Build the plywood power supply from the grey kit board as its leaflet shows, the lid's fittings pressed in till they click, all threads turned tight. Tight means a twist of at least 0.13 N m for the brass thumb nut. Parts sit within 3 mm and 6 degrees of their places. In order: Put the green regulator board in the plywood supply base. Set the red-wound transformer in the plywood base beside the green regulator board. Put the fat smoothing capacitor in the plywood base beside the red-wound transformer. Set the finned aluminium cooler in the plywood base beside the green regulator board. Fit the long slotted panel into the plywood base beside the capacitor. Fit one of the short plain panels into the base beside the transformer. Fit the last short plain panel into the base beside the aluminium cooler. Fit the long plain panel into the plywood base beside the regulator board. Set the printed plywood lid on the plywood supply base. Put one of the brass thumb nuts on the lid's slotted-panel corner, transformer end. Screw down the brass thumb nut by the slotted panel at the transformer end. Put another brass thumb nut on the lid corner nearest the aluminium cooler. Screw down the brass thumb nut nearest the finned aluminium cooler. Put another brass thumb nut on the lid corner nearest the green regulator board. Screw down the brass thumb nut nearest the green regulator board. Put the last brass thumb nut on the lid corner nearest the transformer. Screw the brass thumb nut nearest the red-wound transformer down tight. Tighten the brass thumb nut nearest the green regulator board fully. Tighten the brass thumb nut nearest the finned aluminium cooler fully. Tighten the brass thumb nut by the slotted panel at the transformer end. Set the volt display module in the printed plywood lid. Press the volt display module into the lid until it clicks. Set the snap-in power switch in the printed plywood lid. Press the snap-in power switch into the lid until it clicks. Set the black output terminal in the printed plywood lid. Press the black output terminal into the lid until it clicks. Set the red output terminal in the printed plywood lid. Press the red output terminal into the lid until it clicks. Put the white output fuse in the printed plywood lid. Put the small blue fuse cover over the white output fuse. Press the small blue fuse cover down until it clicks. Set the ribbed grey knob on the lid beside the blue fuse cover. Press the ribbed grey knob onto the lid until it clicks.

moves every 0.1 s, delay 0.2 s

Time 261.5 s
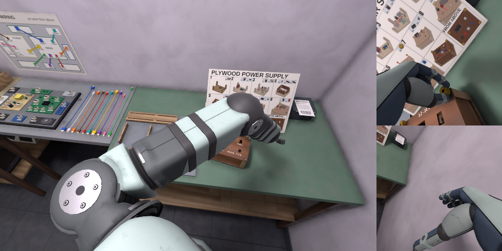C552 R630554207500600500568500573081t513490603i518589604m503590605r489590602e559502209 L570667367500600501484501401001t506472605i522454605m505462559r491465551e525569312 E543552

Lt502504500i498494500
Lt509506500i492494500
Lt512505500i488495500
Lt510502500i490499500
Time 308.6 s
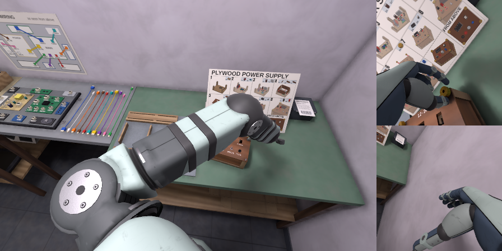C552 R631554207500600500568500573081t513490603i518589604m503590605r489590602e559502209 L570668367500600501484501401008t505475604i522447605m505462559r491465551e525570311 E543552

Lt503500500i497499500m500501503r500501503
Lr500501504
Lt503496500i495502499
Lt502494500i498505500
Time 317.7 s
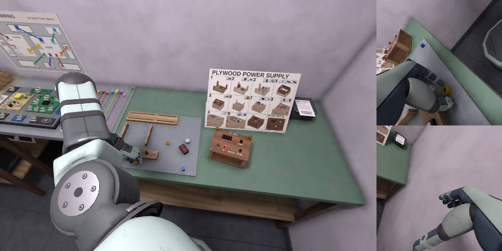C552 R631553207500600500568500573081t513490603i518589604m503590605r489590602e560503209 L438685341500600500401500510016t513481605i513440606m505464562r492466556e429575336 E543552

Lt500494500i500506500
Li500506500
Lt500495500i501507500
Lt500495500i501507500
Lt500499499i500503499
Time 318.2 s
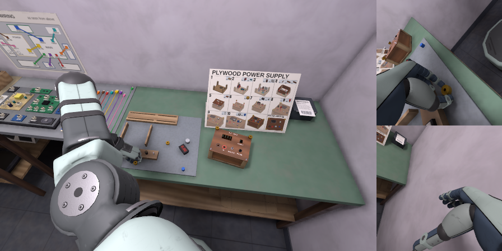C552 R631553207500600500568500573081t513490603i518589604m503590605r489590602e560503209 L438685341500600500401500510009t513476605i513445606m506464562r492466556e429575336 E543552

Lt500494498i500506498m500500499r500500499
Lt501490497i501509497m500500497r500500497
hold
L500497498t501489497i502509497m500500497
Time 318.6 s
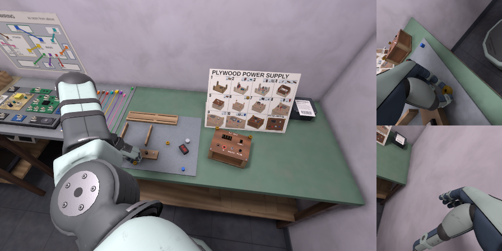C552 R631553207500600500568500573081t513490603i518589604m503590605r489590602e560503209 L438685341500600500401500510007t513475605i513448606m505464562r492466555e429575336 E543552

L500492498m500500497r500500498
L501485499t501490497r500500498
L501474499i501509497m500500497r500500498
L501460499
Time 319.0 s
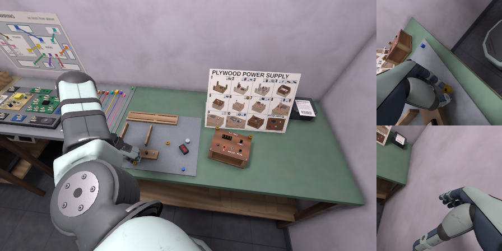C552 R631553207500600500568500573081t513490603i518589604m503590605r489590602e560503209 L438684341500600500401500510005t513473604i514449606m506464559r492466552e430574336 E543552

L506454499500498500500m500500497r500500498
L518457498500496500500t501490497i501511496
L533470497500493500500m500500498r500499498
L546485497500490500500i502510497m500499498r500499498
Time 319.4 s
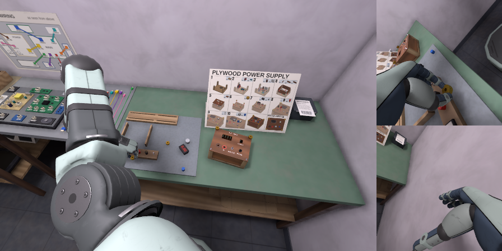C552 R631553207500600500568500573081t513490603i518589604m503590605r489590602e560503209 L439669341500600500400500509004t513473604i513449605m506463556r492466550e437563339 E543552

L555495496500487500500
L561498496500486499500
L562499496500486499500
L564499497500486500500r500499499
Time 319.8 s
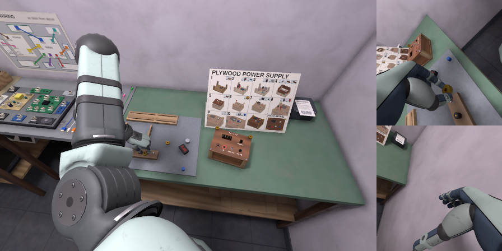C552 R631553207500600500568500573081t513490603i518589604m503590605r489590602e560503209 L457661341499600500400499495005t513473604i513449605m506463553r492465548e450553341 E543552

L562499497500486500500
L560499496500486500500
L558499496500486500500
L559498497500486500500
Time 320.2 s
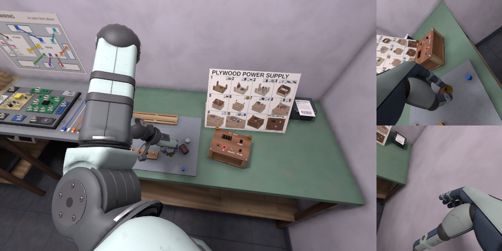C552 R631553207500600500568500573081t513490603i518589604m503590605r489590602e560503209 L484661341500600500403500474005t513473604i514449606m506462553r492464547e464549341 E543552

L560498497500486500500
L560499497501486500500e555492479
L559499498501486500500
L561499498500485499500
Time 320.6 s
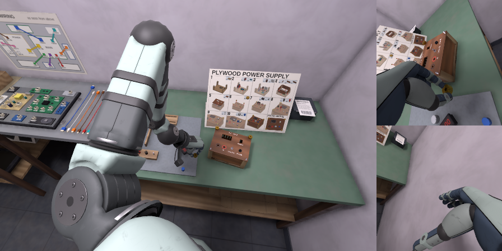C552 R631553207500600500568500573081t513490603i518589604m503590605r489590602e560502209 L509661340500600499411499455005t513473604i514449606m506462553r492464547e484546337 E543552

L562498498500485499500
L562499497500484500500
L559499498500484500500
L552499498500486500500
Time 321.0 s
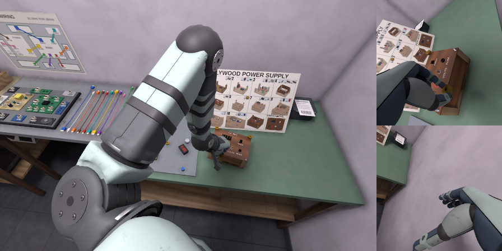C552 R631554207500600500568500573081t513490603i518589604m503590605r489590602e559502209 L535661340500600500421500438005t513473604i514449606m506462553r492464547e505544324 E543552

L539499499501490500500
L523499500501493500500
L509499500
L502499501500499499500
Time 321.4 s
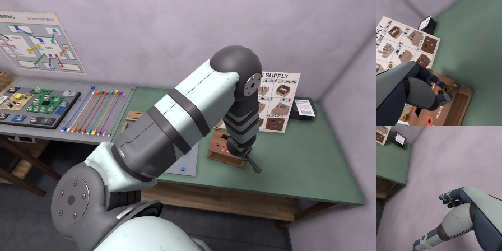C552 R631554207500600500568500573081t513490603i518589604m503590605r489590602e559502209 L557661340500600500434500424005t513473604i514449606m506462553r492464547e518547313 E543552

hold
hold
Lt502490497
hold
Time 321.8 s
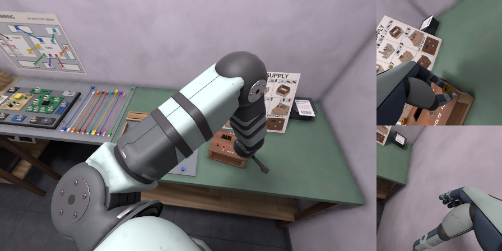C552 R630553207500600500568500573081t513490603i518589604m503590605r489590602e559502209 L560661340501600500437500422005t513473604i514449606m506462553r492464547e520548312 E543552

hold
L497500501
hold
hold
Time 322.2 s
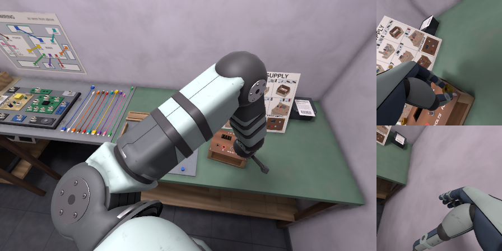C552 R631554207500600500568500573081t513490603i518589604m503590605r489590602e559502209 L560661340501600500437500422005t514473604i514449606m506462553r492464547e520548312 E543552

hold
L498502500501500500500
L497506501502499499500
L497508501502499499500
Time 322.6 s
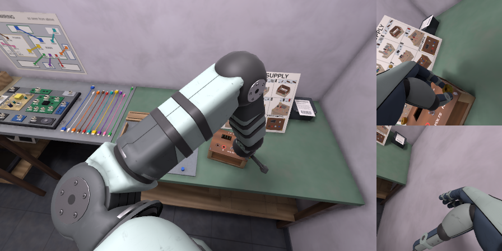C552 R631554207500600500568500573081t513490603i518589604m503590605r489590602e559502209 L560661340501600500437500422005t514473604i514449606m506462553r492464547e520548312 E543552

L497508501502499499500
L498505501
hold
hold
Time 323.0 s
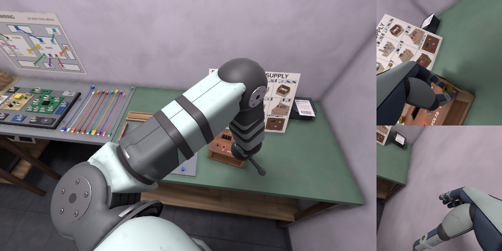C552 R631554207500600500568500573081t513490603i518589604m503590605r489590602e559502209 L559664340502600503438503422005t514473604i514449606m506462553r492464547e521551312 E543552

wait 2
L499499501500500501500
L499501501
L499503501
L498505500
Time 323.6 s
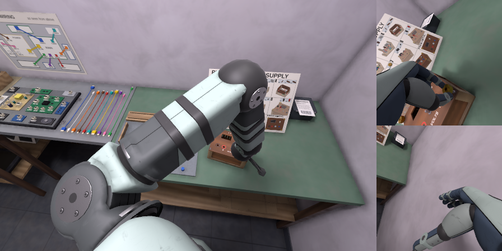C552 R631554207500600500568500573081t513490603i518589604m503590605r489590602e559502209 L559665341501600503438503422005t514473604i514449606m506462553r492464547e521552312 E543552

L498505500
L499504500
hold
L499499500
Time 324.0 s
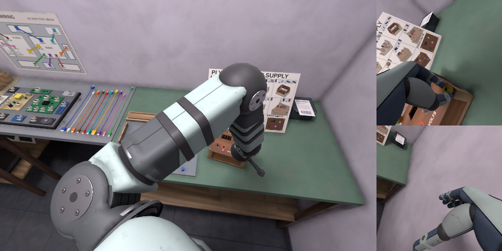C552 R631554207500600500568500573081t513490603i518589604m503590605r489590602e559502209 L559667341501600503438503422005t514473604i514449606m506462553r492464547e522553312 E543552

hold
hold
hold
hold
hold
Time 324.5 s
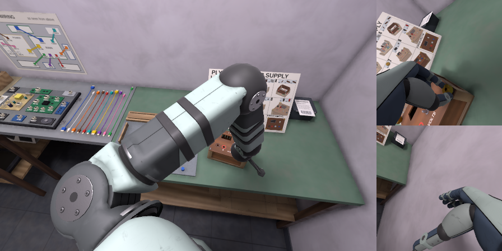C552 R631554207500600500568500573081t513490603i518589604m503590605r489590602e559502209 L559667341501600503438503422006t514474604i513449606m506463553r492464547e522554312 E543552

Lt501491498
Lt500496499i500505499
Lt500500499i500499500
L498500499t500500499
Lt500501500i500499500
Li500499500
Lt500502500
Lt500502500i500498499
Lt500501500i500498500
hold
Li500498500m500501503r500501502
L500499500m500501506r500502505
L501499498t499500500m500501507r500502507
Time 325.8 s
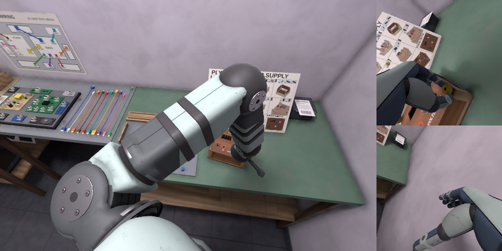C552 R631554207500600500568500573081t513490603i518589604m503590605r489590602e559502209 L559667341501600503438503422010t514477604i513445606m506463553r492464547e522554312 E543552

Li499500500
Lm500500504r500500504
Lt500501500
hold
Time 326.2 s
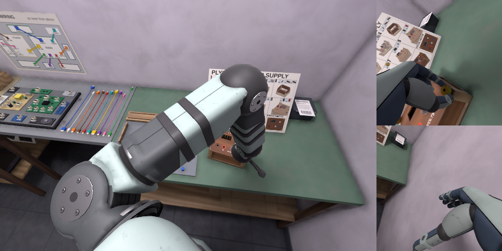C552 R631554207500600500568500573081t513490603i518589604m503590605r489590602e559502209 L560667340501600503438503422010t513477604i513444605m506464559r492466553e522554312 E543552

L499500500i500501500r500500501
Lt500497500i501504500
Lt500496500i501506500
Lt500496500
Lt500496500i500501499
Lt500498500i500504499
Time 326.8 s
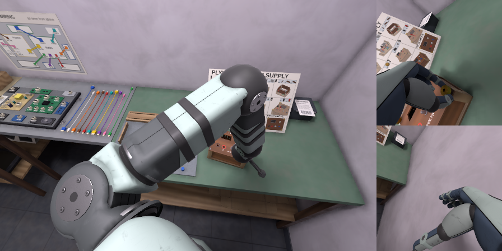C552 R631554207500600500568500573081t513490603i518589604m503590605r489590602e559502209 L560667340501600503438503422008t513475604i513446606m506464562r492466556e522554312 E543552

Lt500494498i501509497m500500499r500500498
Lt501491497i502512497m500500497
Lr500500497
Lm500500497
Lm500500497r500500498
Lr500500498
Lt501493498i501509497m500500497r500500498
Lt500496499i500506498r500500498
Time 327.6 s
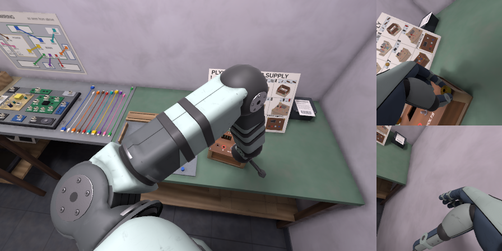C552 R631554207500600500568500573081t513490603i518589604m503590605r489590602e559502209 L560667340501600503438503422005t513474604i514448606m506464558r492466552e522554312 E543552

Lt500497499m500499498r500499498
Lm500499500r500499499
Lm500500501r500499500
Li501506499
L498499499
Lt501495499
Li501507498
hold
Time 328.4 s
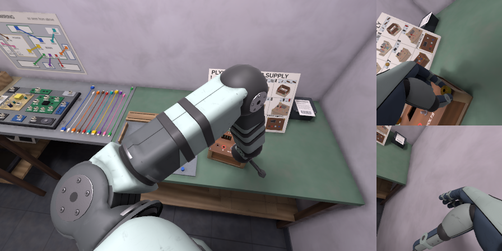C552 R631554207500600500568500573081t513490603i518589604m503590605r489590602e559502209 L560667340501600503438503422006t513474604i513447606m506463556r492465550e522554312 E543552

Lt500495499i501508498
Lt500494499m500499499r500500499
Lt500493498i501509497
Li501510497m500499498r500499498
Lt501488497i502512497m500500501r500500501
Lt501496499i501504499
Lt500505500i500495500m500500503r500501503
hold
Lm500500502r500500502
Lt501502500i499498500m500500502r500500502
Lm500500502
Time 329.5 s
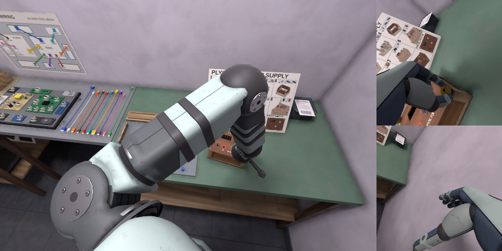C552 R631554207500600500568500573081t513490603i518589604m503590605r489590602e559502209 L560667340501600503438503422010t513476604i513444606m506463557r492465551e522554312 E543552

Lt501499500i499502500
Lt501494499i501506499m500500501r500500501
Lt501488498i502512498m500500501
Lt500486497i502514497r500500501
Lt498489497i502513497m500500501
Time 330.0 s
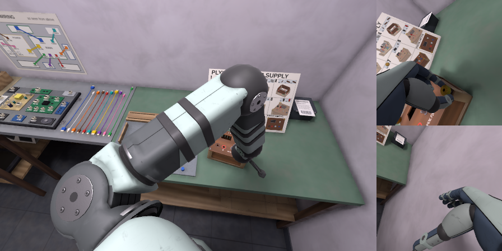C552 R631554207500600500568500573081t513490603i518589604m503590605r489590602e559502209 L560667340501600503438503422009t514475604i513446606m506463559r492465553e522554312 E543552

Lt497489498
Lt497489497i503513496r500500501
Lt497488497
Lt497487497i503513496
Li503513496m500500501
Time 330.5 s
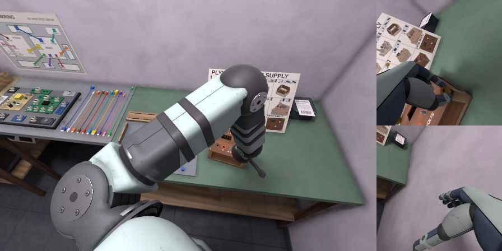C552 R631554207500600500568500573081t513490603i518589604m503590605r489590602e559502209 L560667340501600503438503422005t512473604i514448606m506463560r492465554e522554312 E543552

Lt499486497i503514496
Lt499486497
Li499513496
Lt495499500i502501500
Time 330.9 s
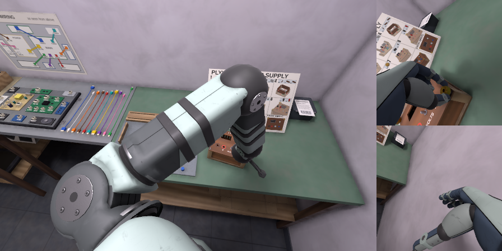C552 R630554207500600500568500573081t513490603i518589604m503590605r489590602e559502209 L560667340501600503438503422002t508471605i519450606m506463561r492465555e522554312 E543552

Lt494502500i504498500
Lt496503500i504497500
Lt500505500i500495500
Lt507507500i494493500
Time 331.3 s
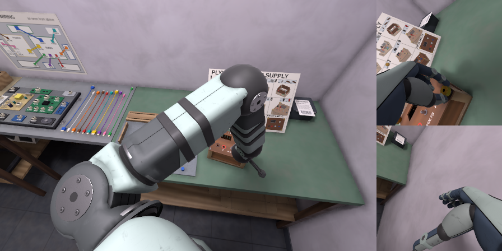C552 R631554207500600500568500573081t513490603i518589604m503590605r489590602e559502209 L560667340501600503438503422000t502470604i523451606m506463561r492465555e522554312 E543552

Lt512507500i489494500
Lt512505500i489496500
Lt508499499i493502499
Lt504491498i498509498
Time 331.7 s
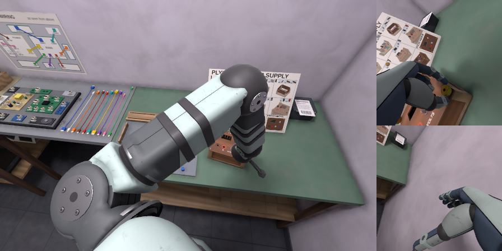C552 R631554207500600500568500573081t513490603i518589604m503590605r489590602e559502209 L560667340501600503438503422010t506476605i519444606m506463561r492465555e522554312 E543552

Lt501486497i501514497
Lt498488497i502513497
hold
Lt498490497i503512497
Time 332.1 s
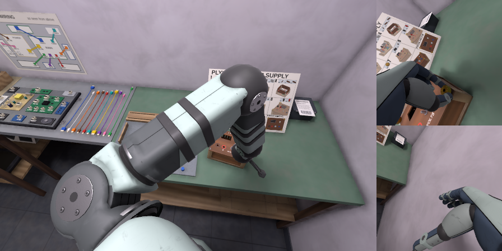C552 R631554207500600500568500573081t513490603i518589604m503590605r489590602e559502209 L560667340501600503438503422005t514473604i513448605m506463561r492465555e522554312 E543552

Lt498489497
Lt498488497i504512496
Lt498487497i503513496
hold
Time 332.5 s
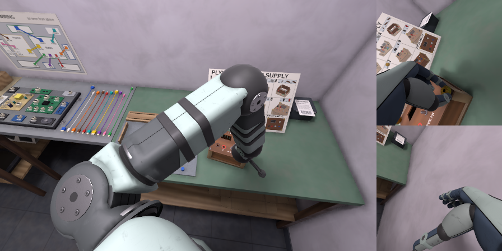C552 R631554207500600500568500573081t513490603i518589604m503590605r489590602e559502209 L560667340501600503438503422004t511472604i515448606m506463561r492465555e522554312 E543552

Lt500487497i500513496
Lt502487498i500513496
Lt496498500i503502500
Lt495501500i504499500
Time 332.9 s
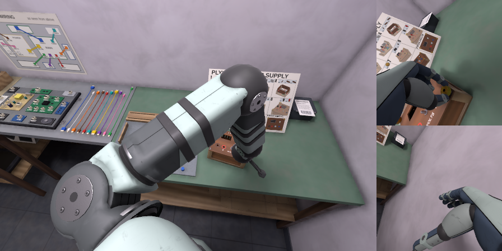C552 R631554207500600500568500573081t513490603i518589604m503590605r489590602e559502209 L560667340501600503438503422001t506470604i520450606m506463561r492465555e522554312 E543552

Lt495503500i504497500
Lt498504500i501496500
Lt504507500i496494500
Lt510507500i490493500
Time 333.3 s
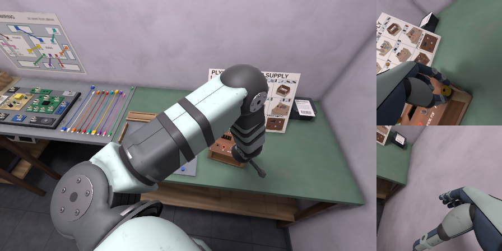C552 R631554207500600500568500573081t513490603i518589604m503590605r489590602e559502209 L560667340501600503438503422001t501470604i524451606m506463561r492465555e522554312 E543552

Lt513506500i488495500
Lt510501500i492500500
Lt506494499i497507499
Lt502487498i500513498
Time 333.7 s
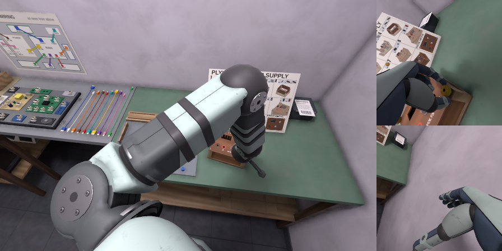C552 R631554207500600500568500573081t513490603i518589604m503590605r489590602e559502209 L560667340501600503438503422012t508477604i517443606m506463561r492465555e522554312 E543552

Lt501486497i502514497
Lt498489497
Lt498489497
Lt498489497i503512496
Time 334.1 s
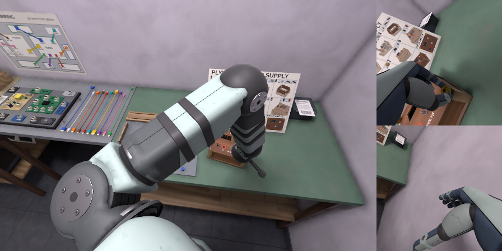C552 R631554207500600500568500573081t513490603i518589604m503590605r489590602e559502209 L560667340501600503438503422005t513473604i513448606m506463561r492465555e522554312 E543552

Lt497488497
Li503513496
Lt498487497i502513496
Lt499486497i502513496
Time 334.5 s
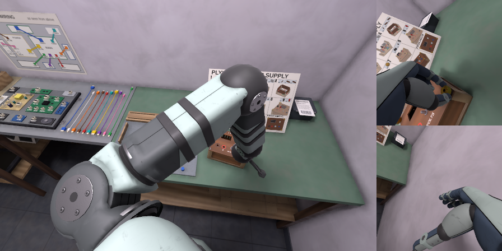C552 R631554207500600500568500573081t513490603i518589604m503590605r489590602e559502209 L560667340501600503438503422004t510472604i516448606m506463561r492465555e522554312 E543552

Li501513496
Li500513496
Lt496500500i503500500
Lt495502500i505498500
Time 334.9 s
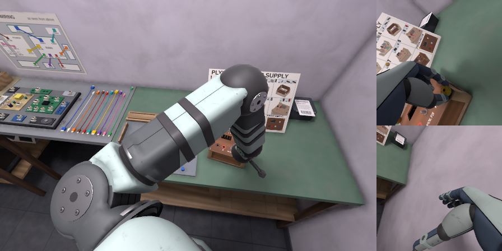C552 R631554207500600500568500573081t513490603i518589604m503590605r489590602e559502209 L560667340501600503438503422000t505469604i521451606m506463561r492465555e522554312 E543552

Lt496503500i503496500
Lt501506500i498495500
Lt508507500i492493500
Lt513507500i488494500
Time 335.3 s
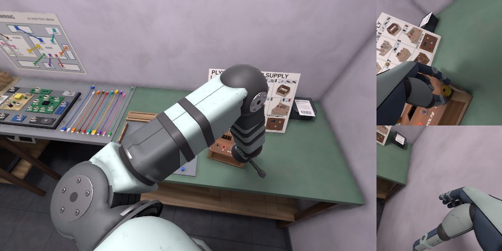C552 R631554207500600500568500573081t513490603i518589604m503590605r489590602e559502209 L560667340501600503438503422003t500471604i526449606m506463561r492465555e522554312 E543552

Lt511503500i490498500
Lt507497499i495504499
Lt503490498i499511498
Lt501486497i501514497
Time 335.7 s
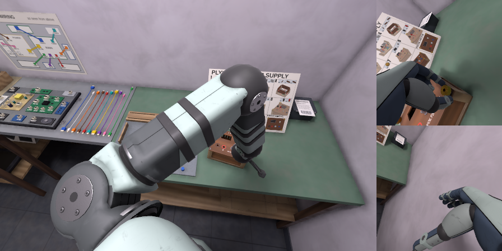C552 R631554207500600500568500573081t513490603i518589604m503590605r489590602e559502209 L560667340501600503438503422012t512478604i514443606m506463561r492465555e522554312 E543552

Lt498488497i502513497
hold
Lt498489497
Lt498488497i503512496
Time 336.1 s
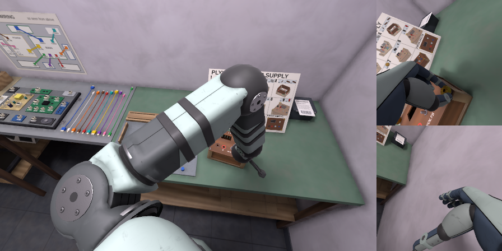C552 R631554207500600500568500573081t513490603i518589604m503590605r489590602e559502209 L560667340501600503438503422005t512473604i513448606m506463561r492465555e522554312 E543552

hold
Lt498487497i504513496
Lt499486497i503513496
Li502514496
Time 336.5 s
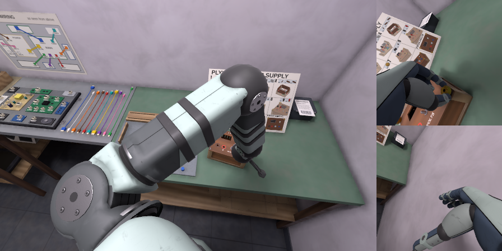C552 R631554207500600500568500573081t513490603i518589604m503590605r489590602e559502209 L560667340501600503438503422004t510472604i516448606m506463561r492465555e522554312 E543552

Lt501486497
Lt496499500i502501500
Lt495502500i504498500
Lt495503500i504497500
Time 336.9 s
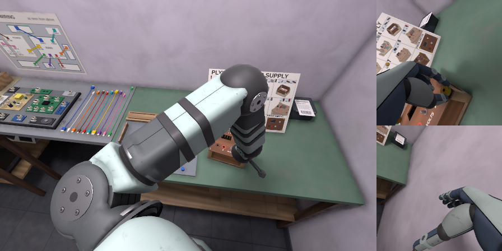C552 R631554207500600500568500573081t513490603i518589604m503590605r489590602e559502209 L560667340501600503438503422000t504469604i522452606m506463561r492465555e522554312 E543552

Lt499504500i501496500
Lt505506500i494494500
Lt511507500i489493500
Lt512505500i488495500
